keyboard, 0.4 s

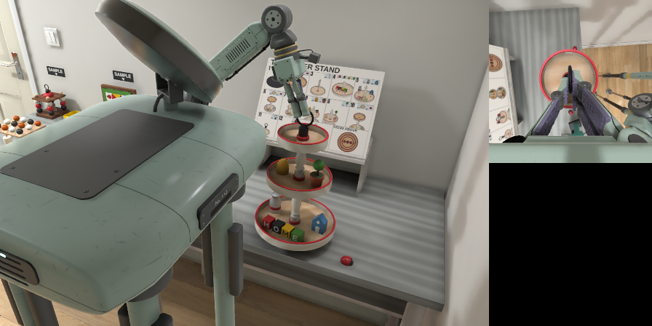R 162 394 1000, 31 93 -22, -49 -4 -87, 5. Base. Camera 816, 1 49 87, 100 -1 0

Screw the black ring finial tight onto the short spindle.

> d1 z16
